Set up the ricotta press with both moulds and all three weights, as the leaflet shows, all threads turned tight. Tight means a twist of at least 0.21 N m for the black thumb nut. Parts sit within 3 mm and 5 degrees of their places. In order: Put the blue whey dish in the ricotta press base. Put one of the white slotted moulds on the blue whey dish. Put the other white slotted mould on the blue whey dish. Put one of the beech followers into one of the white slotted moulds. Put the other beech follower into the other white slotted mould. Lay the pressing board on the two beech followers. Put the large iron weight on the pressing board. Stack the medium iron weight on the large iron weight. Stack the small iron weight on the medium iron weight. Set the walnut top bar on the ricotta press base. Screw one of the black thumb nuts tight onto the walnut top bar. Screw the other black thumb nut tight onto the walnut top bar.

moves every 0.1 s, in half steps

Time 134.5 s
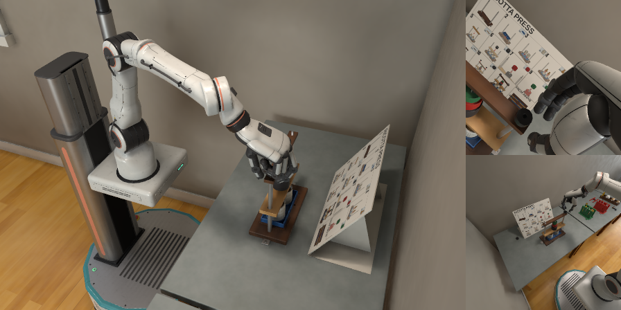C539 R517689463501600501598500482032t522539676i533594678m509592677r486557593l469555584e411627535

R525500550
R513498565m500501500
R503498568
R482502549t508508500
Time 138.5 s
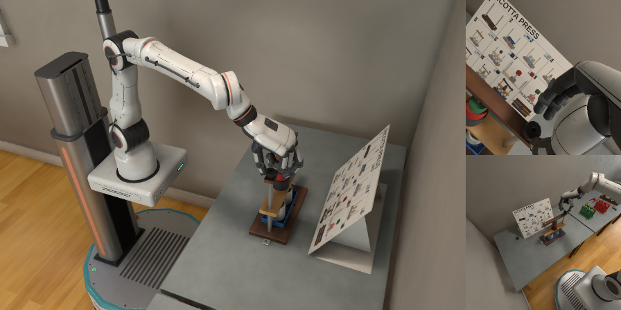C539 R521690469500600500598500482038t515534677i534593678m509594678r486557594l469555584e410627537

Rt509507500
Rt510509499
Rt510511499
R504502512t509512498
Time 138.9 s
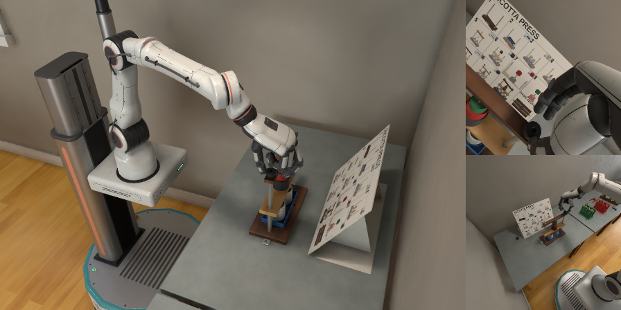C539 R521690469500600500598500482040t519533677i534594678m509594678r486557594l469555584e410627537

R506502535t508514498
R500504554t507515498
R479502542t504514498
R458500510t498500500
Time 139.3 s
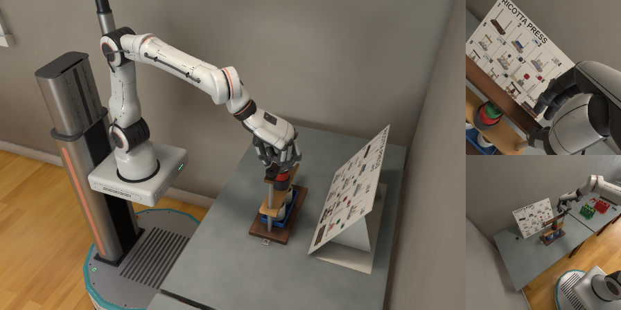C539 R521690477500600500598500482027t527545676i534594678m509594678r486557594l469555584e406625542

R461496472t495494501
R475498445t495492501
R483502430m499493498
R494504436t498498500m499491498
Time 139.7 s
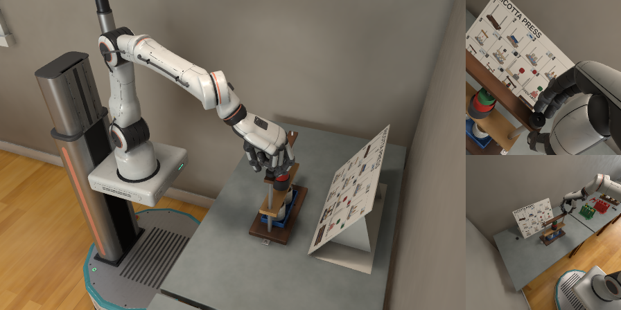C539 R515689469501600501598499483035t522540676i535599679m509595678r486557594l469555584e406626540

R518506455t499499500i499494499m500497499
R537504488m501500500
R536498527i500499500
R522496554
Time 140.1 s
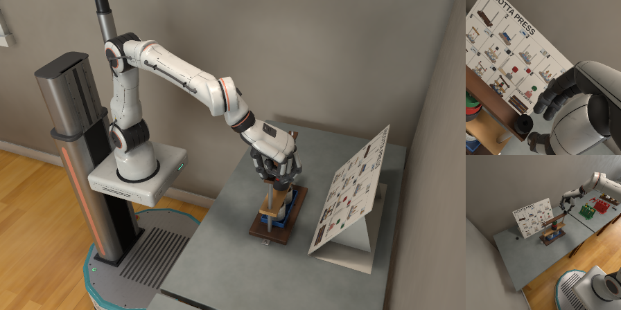C539 R520691464500600501598500482032t522539676i534593678m509593677r486557594l469555584e412627536

R511496566
R499498565t507504500m499501500
R477502543t508509499
R458500510t502504499
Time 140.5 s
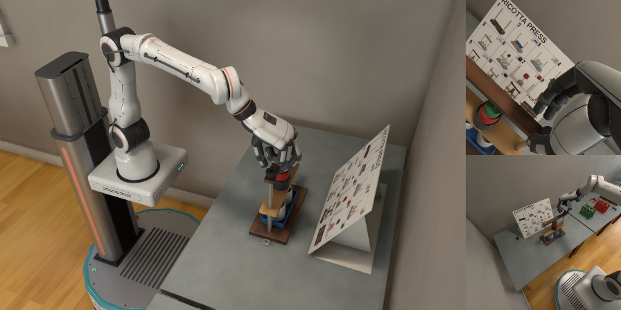C539 R521690476500600500598500482034t521538677i534593678m509594677r486557594l469555584e406625542

R461498472t500501500
R476498447t499499500m500498500
R483502430m500492498
R494502438m500491498
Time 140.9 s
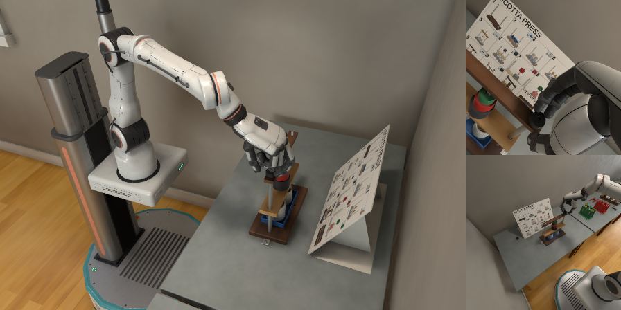C539 R515690469501600501598499483036t522540676i535599679m509595678r486557594l469555584e406626540

R516504456i498494499
R537504488i499495499m500500501
R536500527i500499500m500502501
R522498554
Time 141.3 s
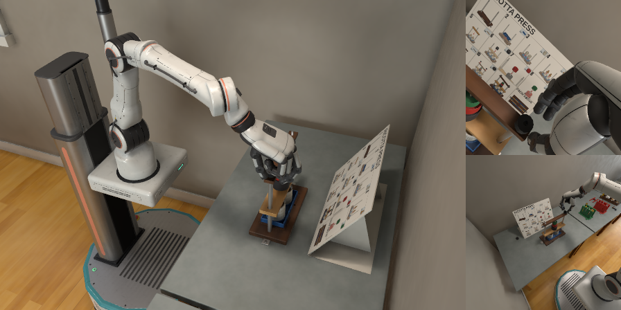C539 R520691464500600501598500482032t522540676i534593678m509593678r486557594l469555584e411627536

R510496564i500501500
R501498564
R480500544t507508500
R460500509
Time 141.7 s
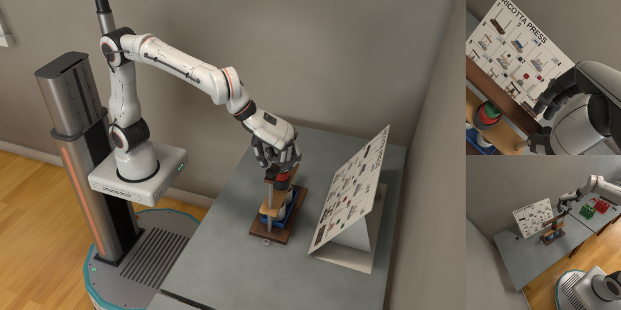C539 R520691477500600500598500482033t522539676i534594678m509594678r486557594l469555584e406625542

R460498473t500501500
R474498448t499499500
R482502433m499492497
R495502437m499490497
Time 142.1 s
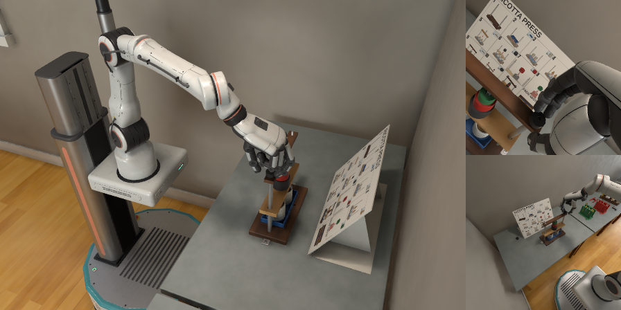C539 R515690469501600501598499483036t522540677i535599679m509596678r486557594l469555584e406626540

R518504455i498494499m499497499
R536504487i499494499
R536500527i500499500m500501501
R522498545
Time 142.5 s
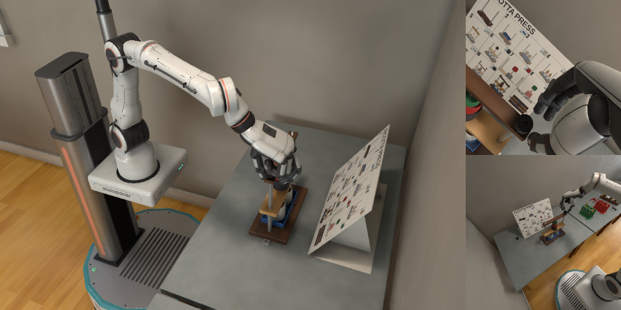C539 R521691465500600501598500482032t521539677i533592678m508593678r486557594l469555584e411627536

R508496534m500501500
Rt506504500
Rt508507499
Rt509508499
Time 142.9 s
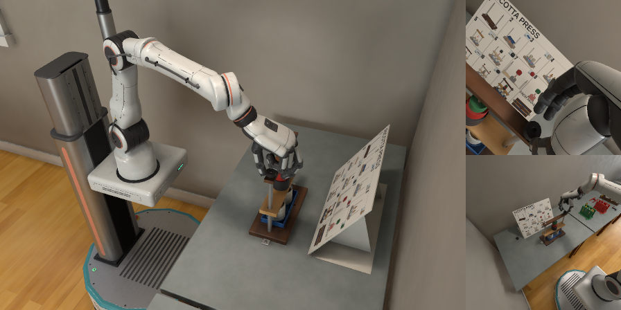C539 R521690469500600500598500482038t516533677i534593678m509593678r486557594l469555584e410627537

Rt510510499
R504500507t510511498
R506500526t510513498
R505500551t509514498
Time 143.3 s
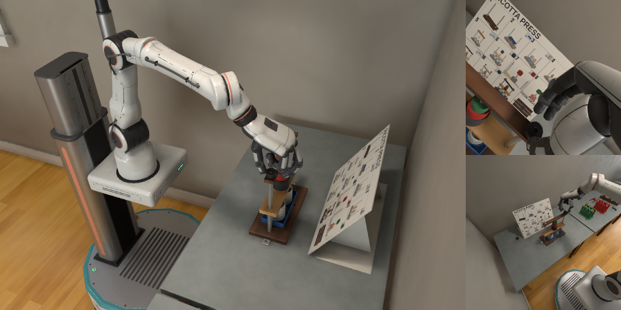C539 R521690471500600500598500482039t520532677i534593678m509593678r486557594l469555584e410627538

R488500548t508516497
R463502525t501507499
R458498488t495496501
R469498455t494493501
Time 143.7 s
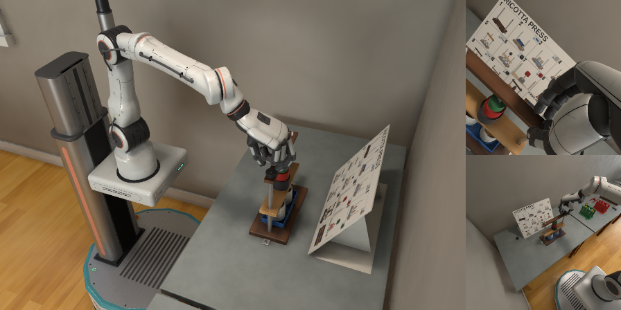C539 R517690476501600500598499482028t526546675i534593678m509598679r486557594l469555584e404625544

R480500434t496494501
R486504428m499491498
R509504446m500493499
R532508470t499499500i498496500m500499500
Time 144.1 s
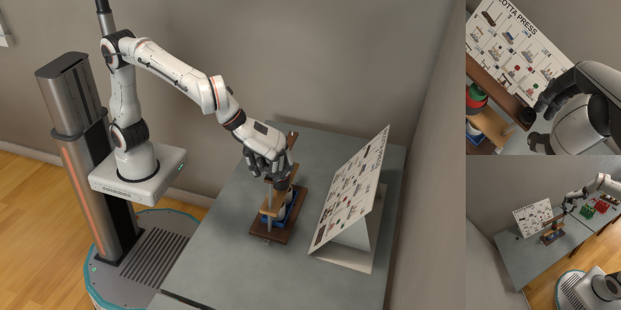C539 R515690465501600500598499483034t522540676i535596678m509593678r486557594l469555584e409627537

R538504510
R528498542m500502500
R514494540
R505496522t505502500i500501500
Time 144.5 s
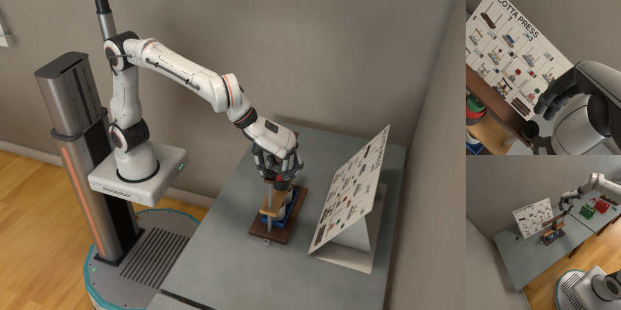C539 R522690468500600500598500482036t514536676i533593678m509594678r486557594l469555584e411627537

Rt509504500
Rt511505500
R501502506t512506500
R489506510t513507500
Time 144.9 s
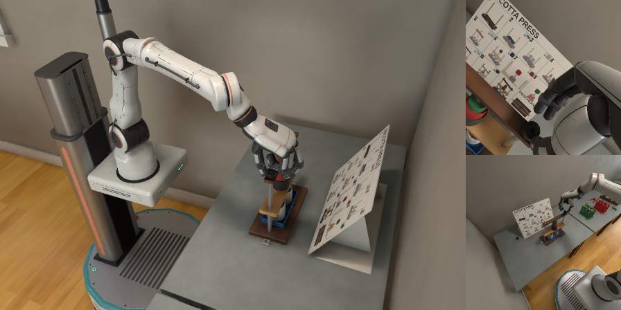C539 R521690468500600499598500483036t515536676i533594678m509594678r486557594l469555584e410627537

R476512514t512505500i500497500m500499500
R478512513t508501500i500492499m500493500
R490506507t501501500i500495500
Rt497506499i500498499m500499499r500500499
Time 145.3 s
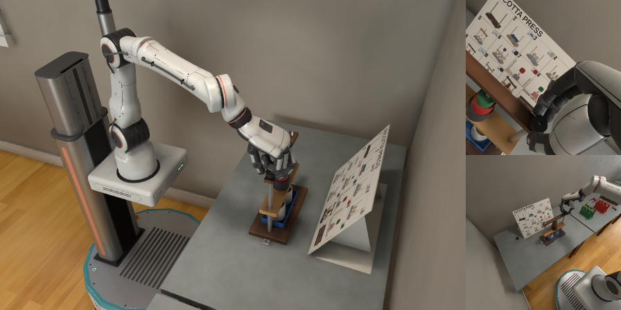C539 R518692470500600500598500482028t523540676i533589678m509589678r486557594l469555584e408626540

Rt499515497i499495498m500497498r500500496l501501497
Rt501523494i499491497m500493496l501501496
R497498499500502500500t501518495m500493497r500500496
R499496498500518500500t501516496r500500496l501501496
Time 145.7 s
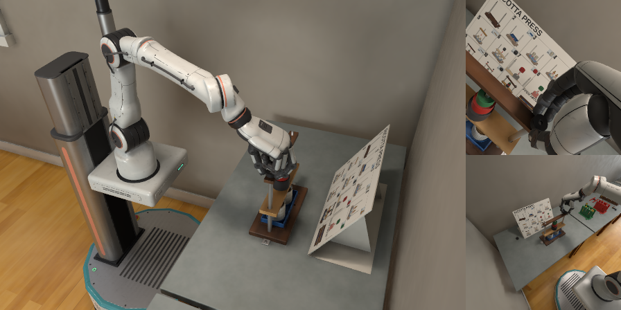C539 R518692470500600501598500480023t522545676i534589678m509589677r486557589l470556580e408626540

R500496500500540500500t501518495i498490497m500492497r500500496
R498498501499554498500t501521494i498489497m499491497r500501496l501501497
R497498499497556499500t503523492i498488496m499490496r500501496l500501497
R497498499498556501500t506523492r500501496l500501497
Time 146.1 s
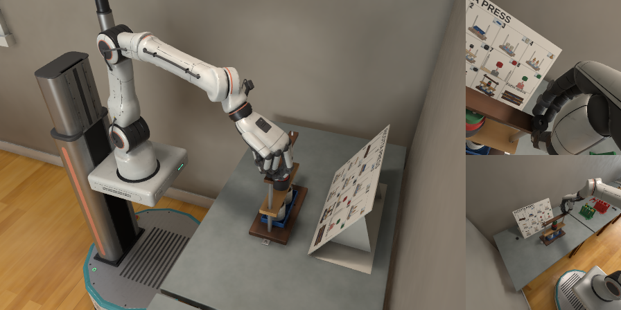C539 R518693471501600501582500443021t518546676i534587677m508589677r486558584l470558576e404625544

R497498499498556501500r500501496l500501497
R497496499498552501500t509522493m500489496r499501497l500501497
R496496497498536501500
Rt510522493r499502498l500501499
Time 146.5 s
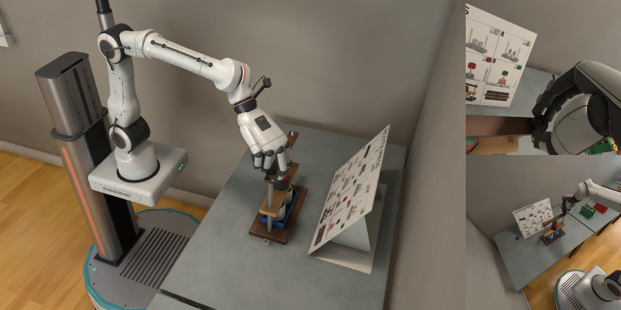C539 R518693471501600500562500421021t517546675i535587677m509589677r486559581l469559573e404625546

hold
hold
R496496497501532502500t511523493r500501499
R496496497500560500500
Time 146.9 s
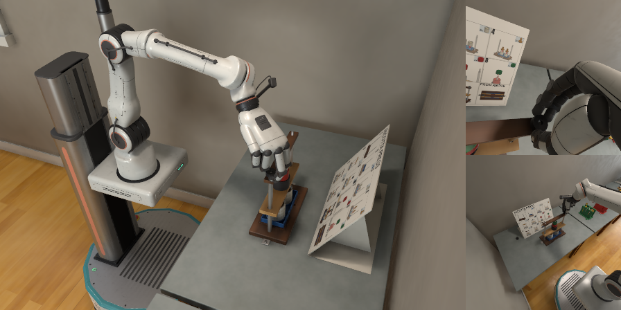C539 R518693471500600501549500413021t518546675i535587677m509589677r486561580l469560572e405625546

R497496499500570500500
R497498499500566500500t512523493
R497498499501544502500
Rt516523493i496489497
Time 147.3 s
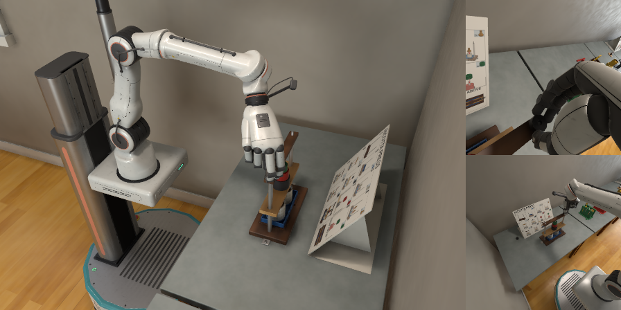C539 R518692470501600500515500401020t516545675i535587677m509587677r486561580l469560572e412626544

R497498499501504502500
Rt517524492i497487496m499492497
R500498500501504502500
R500498500501518502500
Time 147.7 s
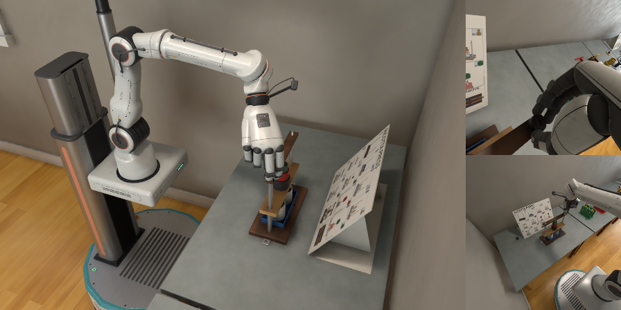C539 R518692470500600500511500401020t517545676i535588678m508586676r486561580l469560572e413627544

R500498500500532500500
R501498502502538499500t517525492m500494498
R503498501502536499500
R500500500501524502500
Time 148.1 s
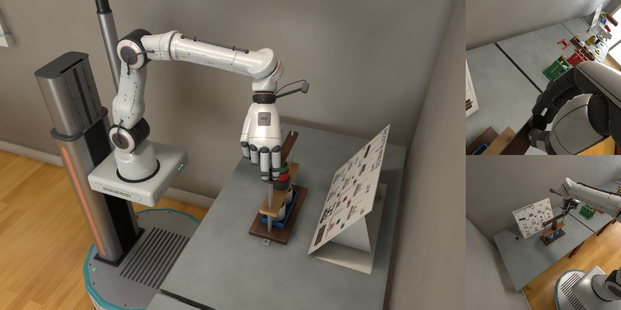C539 R518692471501600500487500401021t522545676i535588678m508587677r486561580l469560572e419628542

hold
hold
Rt509519494i497490496m500494497
Rt503506498i499496499m500498499
Rt500499500i500501500m500501500
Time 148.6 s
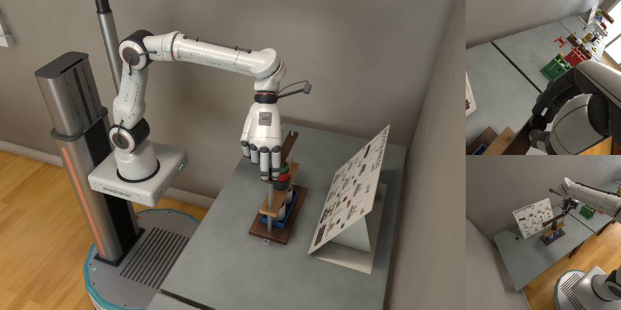C539 R518692471501600500486500401022t521544676i535588678m508587677r486561580l469560572e421629542

Rt501499500i500502500m500501500
Rt501499500i500502500m500502500
R498500501t501499500i500502500m500503500
Rt501498500i500503500m500503500
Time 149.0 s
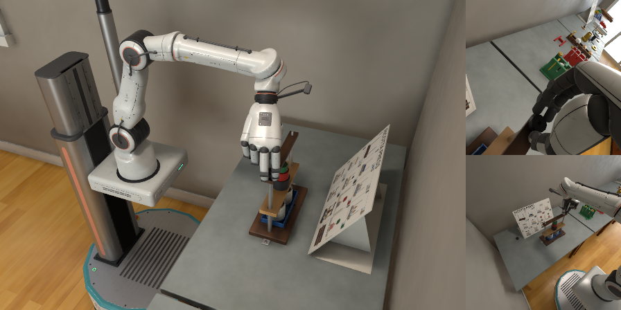C539 R518692470500600500485500401028t521541676i535591678m508590677r486561580l469560572e421629541

Rt502498500i500502500
hold
Rt500499500m500501500r500498503l500499502
Ri499501500m500502501r501495505l501497507
Rm501502501r501498509l500498505
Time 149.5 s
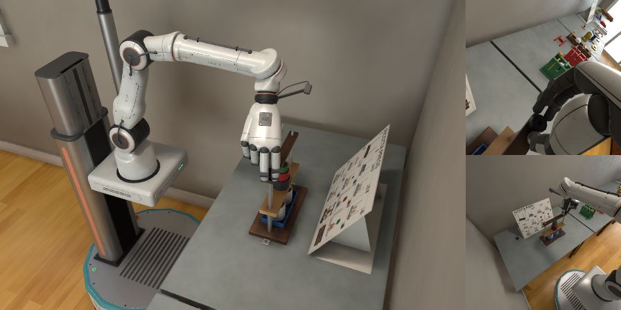C539 R518692471500600500485500401031t522540676i535593678m508592677r486558583l469558575e421629541

Rr500499505l501498507
R498496501t499498500i499502500m500502500r499500504l501499506
R498480501m500502500r499500503l501498504
R501464502500498500500r500500503l500500502
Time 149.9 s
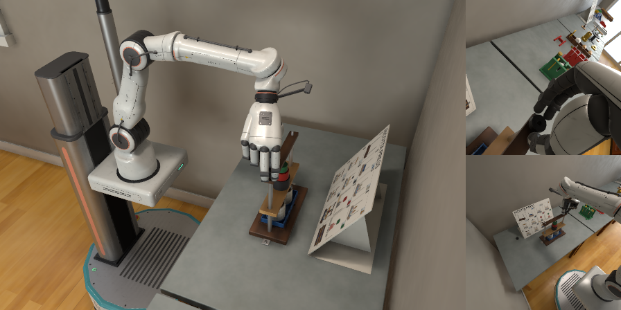C539 R518691471500600500485500401035t521538676i533595678m509595678r486557590l470556583e421629541

R513458513501490502500r500500503l500500502
R530462525504480503500t500496500i500504500m500504500r500500503
R546478537503470505500
R551498544503466505500m500504500
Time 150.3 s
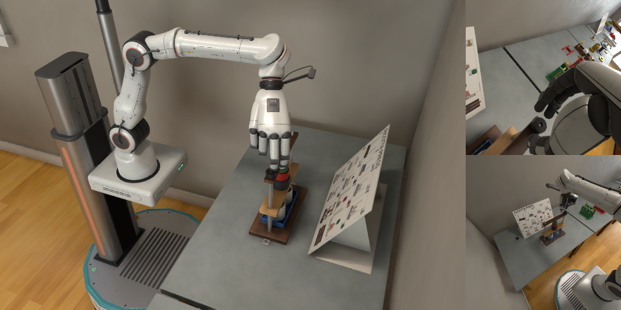C539 R524684476498600501499501400042t521535676i533598678m509598678r486557593l469556585e424630542

R552510545504464503500r500500501
R552512545504464503500i500501500
R552516545504464503500
R552518545503466501500
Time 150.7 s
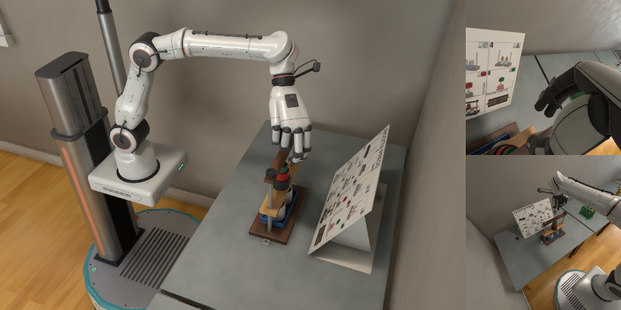C539 R536687486493600502526504404044t521534676i533600678m509600678r486557594l469556585e428631542

R550520546503466501500
R552522550503464501500
R548522547503464501500
R548524547503464501500
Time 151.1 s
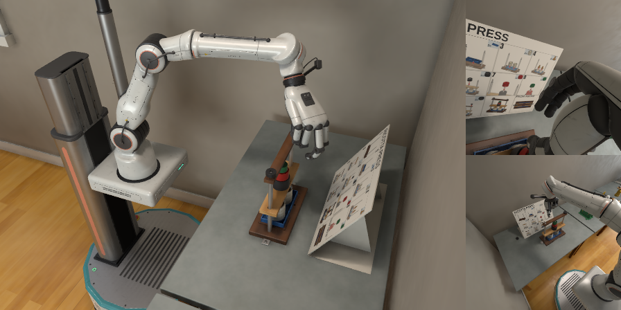C539 R547692496489599502551507414044t521534676i533600678m509600678r486557594l469556585e432633543

R549526549502464499500
R548526550502466499500
R547528553500464500500
R547528553500464500500
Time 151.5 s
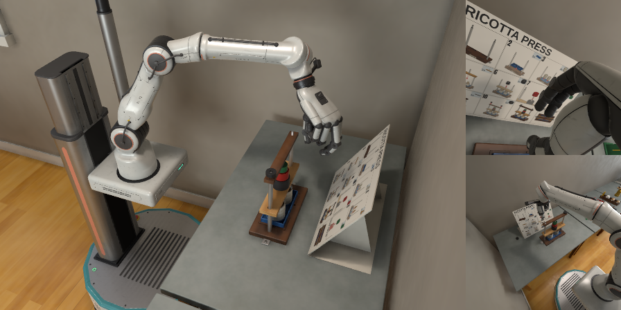C539 R558698508487599498572508431044t521534676i533600678m509600678r486557594l469556585e437636544

R544530552502464499500
R544530552502464499500
R544532552502466499500
R544532556501464497500
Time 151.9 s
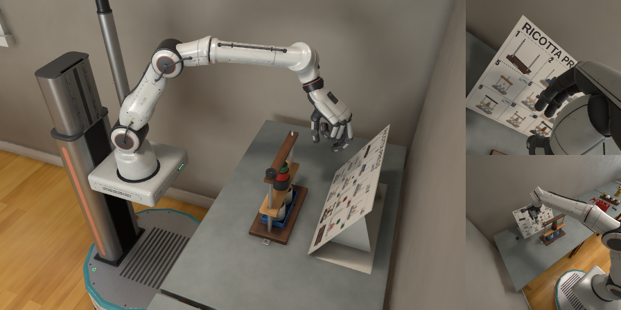C539 R569704519486599495588510453044t521534676i533600678m509600678r486557594l469556585e443639546

R541534555501464497500
R539534554501466497500
R539536554500466496500
R539538554500466496500
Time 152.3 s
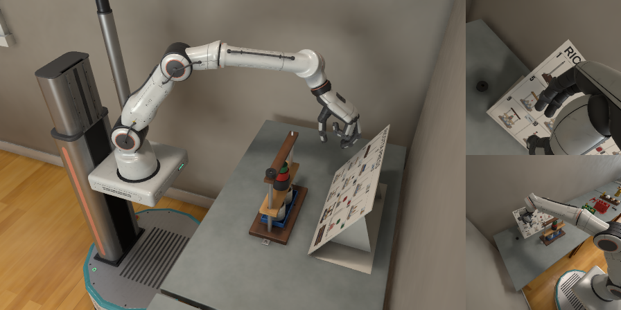C539 R578712531489599490597509479044t521534676i533600678m509600678r486557594l469556585e449643547

R537540555500464496500
R538542557499464494500
R536542554499466494500
R536546554499466494500
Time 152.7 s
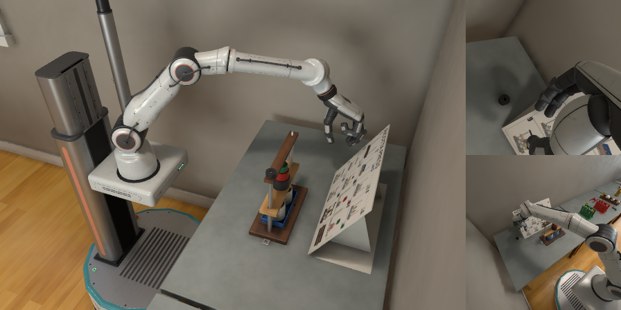C539 R586720542493599487600507502044t521534676i533600678m509600678r486557594l469556585e455648549

R537552551499466494500
R537556546498466492500
R539566537498466492500
R541574529498466492500
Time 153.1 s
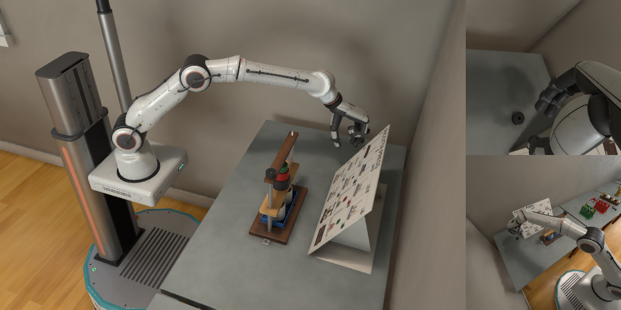C539 R596734554502598483595504531044t521534676i533600678m509600678r486557594l469556585e463656551

R534576514501472493500
R524566504501482493500
R512544496502492495500
R503524496
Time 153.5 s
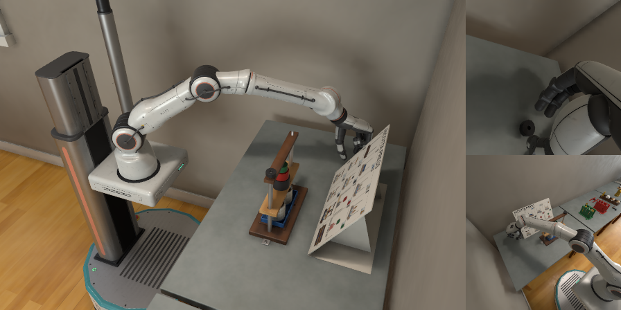C539 R602748556507598482589502545044t521534676i533600678m509600678r486557594l469556585e469665550

R500508496
hold
hold
hold
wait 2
